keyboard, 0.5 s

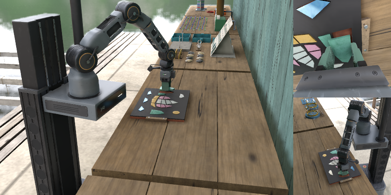R 101 635 1703, 0 100 -1, 26 1 97, 44. Base. Camera 1506, -1 38 92, 100 2 0

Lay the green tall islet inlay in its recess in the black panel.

> a2 f8 w6 q1 x7
